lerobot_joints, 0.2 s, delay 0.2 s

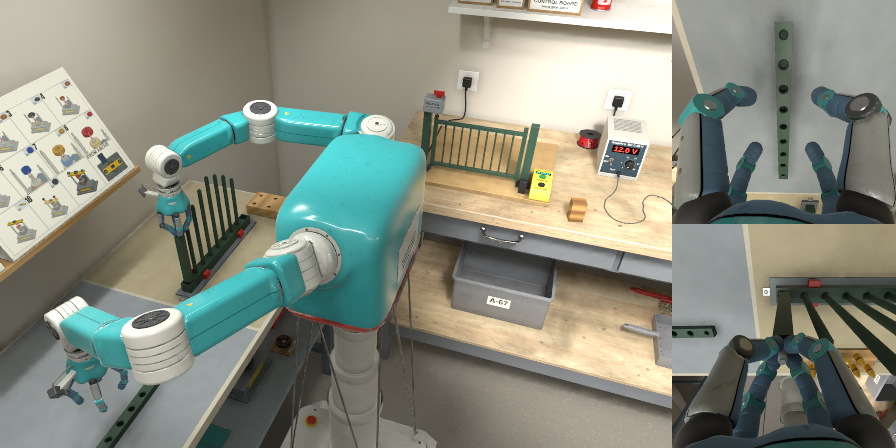R joints 98 12 -79 60 -82 87 22, 490 43 218, 1 0 -100, -71 -70 0, 2, tips 0 -8 122, 7 0 123, 0 7 123, -8 0 123. L joints 68 95 -84 102 -81 69 66, 395 506 149, -1 0 -100, 69 72 -1, 68, tips 0 41 123, 41 0 123, 0 -41 123, -41 0 123. Torso joints 517. Base. Camera -338 1038 1132, 29 -75 -59, -94 -35 -1
{"right_j1.pos": 98.1, "right_j2.pos": 12.4, "right_j3.pos": -79.3, "right_j4.pos": 60.1, "right_j5.pos": -81.8, "right_j6.pos": 86.6, "right_j7.pos": 22.0, "right_grip.pos": 1, "right_thumb_x.pos": 0.0, "right_thumb_y.pos": -8.4, "right_thumb_z.pos": 122.2, "right_index_x.pos": 7.0, "right_index_y.pos": 0.0, "right_index_z.pos": 122.8, "right_middle_x.pos": 0.0, "right_middle_y.pos": 6.7, "right_middle_z.pos": 122.6, "right_ring_x.pos": -8.0, "right_ring_y.pos": 0.0, "right_ring_z.pos": 122.9, "left_j1.pos": 68.4, "left_j2.pos": 94.5, "left_j3.pos": -84.3, "left_j4.pos": 101.9, "left_j5.pos": -81.2, "left_j6.pos": 69.0, "left_j7.pos": 66.4, "left_grip.pos": 54, "left_thumb_x.pos": 0.0, "left_thumb_y.pos": 40.6, "left_thumb_z.pos": 123.5, "left_index_x.pos": 40.5, "left_index_y.pos": 0.0, "left_index_z.pos": 122.8, "left_middle_x.pos": 0.0, "left_middle_y.pos": -40.7, "left_middle_z.pos": 122.8, "left_ring_x.pos": -40.5, "left_ring_y.pos": 0.0, "left_ring_z.pos": 122.8, "t1.pos": 517.1, "forward.pos": 0.0, "left.pos": 0.0, "turn_left.pos": 0.0}

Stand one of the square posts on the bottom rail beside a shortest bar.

{"right_j1.pos": 97.4, "right_j2.pos": 11.9, "right_j3.pos": -79.8, "right_j4.pos": 59.8, "right_j5.pos": -82.3, "right_j6.pos": 85.9, "right_j7.pos": 21.8, "right_grip.pos": 0, "right_thumb_x.pos": 0.0, "right_thumb_y.pos": 7.4, "right_thumb_z.pos": 111.9, "right_index_x.pos": -17.9, "right_index_y.pos": 0.0, "right_index_z.pos": 104.2, "right_middle_x.pos": 0.0, "right_middle_y.pos": -17.2, "right_middle_z.pos": 104.4, "right_ring_x.pos": 17.0, "right_ring_y.pos": 0.0, "right_ring_z.pos": 104.4, "left_j1.pos": 68.4, "left_j2.pos": 94.5, "left_j3.pos": -84.3, "left_j4.pos": 101.9, "left_j5.pos": -81.2, "left_j6.pos": 69.0, "left_j7.pos": 66.4, "left_grip.pos": 54, "left_thumb_x.pos": 0.0, "left_thumb_y.pos": 40.7, "left_thumb_z.pos": 122.9, "left_index_x.pos": 40.9, "left_index_y.pos": 0.0, "left_index_z.pos": 122.9, "left_middle_x.pos": 0.0, "left_middle_y.pos": -41.0, "left_middle_z.pos": 122.9, "left_ring_x.pos": -40.9, "left_ring_y.pos": 0.0, "left_ring_z.pos": 122.9, "t1.pos": 517.1, "forward.pos": 0.1, "left.pos": 0.0, "turn_left.pos": 0.0}
